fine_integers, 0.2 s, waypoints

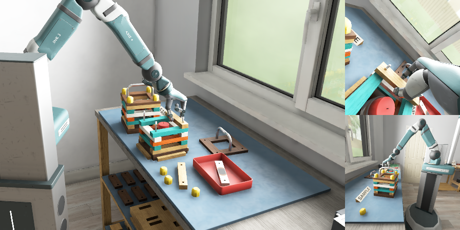R 319 -479 143, -2 -2 -100, 49 -87 0, 13, tips 15 27 124, 15 66 125, 7 44 63. Base. Camera -1036 -507 714, 92 3 -38, 4 -100 3
31900,-47929,14257,30271,7912,-446,1318,1481,2678,12400,1490,6556,12529,670,4436,6282,0,0,0

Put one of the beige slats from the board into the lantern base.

31907,-47933,14243,30270,7913,-448,1755,1483,2276,12401,1498,6958,12530,670,4439,6274,2,0,-2
